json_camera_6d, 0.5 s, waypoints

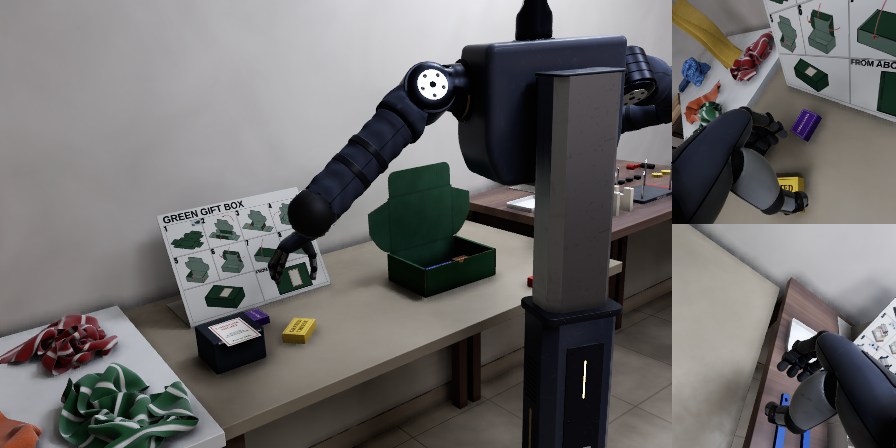R 672 -107 1878, 7 96 29, -41 -24 88, 40, tips 15 19 124, 21 74 125, 4 74 125, -12 75 121, -27 77 110. L -101 129 1504, 3 98 22, 99 -6 12, 71, tips 15 -4 124, 21 -89 126, 4 -89 125, -13 -90 122, -27 -92 108. Base. Camera 658, -7 -96 -28
{"right": {"position": [0.672, -0.107, 1.878], "rotation": [-0.911, 0.178, -0.373, -0.407, -0.236, 0.882], "gripper": 0.040, "thumb": [0.015, 0.019, 0.124], "index": [0.021, 0.074, 0.125], "middle": [0.004, 0.074, 0.125], "ring": [-0.012, 0.075, 0.121], "little": [-0.027, 0.077, 0.110]}, "left": {"position": [-0.101, 0.129, 1.504], "rotation": [-0.133, -0.209, 0.969, 0.991, -0.060, 0.123], "gripper": 0.071, "thumb": [0.015, -0.004, 0.124], "index": [0.021, -0.089, 0.126], "middle": [0.004, -0.089, 0.125], "ring": [-0.013, -0.090, 0.122], "little": [-0.027, -0.092, 0.108]}, "base": [0.000, 0.000, 0.000]}

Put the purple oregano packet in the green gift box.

{"right": {"position": [0.672, -0.107, 1.878], "rotation": [-0.911, 0.179, -0.373, -0.407, -0.236, 0.882], "gripper": 0.040, "thumb": [0.015, 0.019, 0.124], "index": [0.021, 0.074, 0.125], "middle": [0.004, 0.074, 0.125], "ring": [-0.012, 0.074, 0.121], "little": [-0.027, 0.077, 0.110]}, "left": {"position": [-0.206, 0.133, 1.506], "rotation": [-0.581, -0.197, 0.790, 0.812, -0.214, 0.543], "gripper": 0.071, "thumb": [0.015, -0.005, 0.124], "index": [0.021, -0.090, 0.126], "middle": [0.004, -0.090, 0.125], "ring": [-0.012, -0.090, 0.122], "little": [-0.028, -0.091, 0.108]}, "base": [0.000, 0.000, 0.000]}
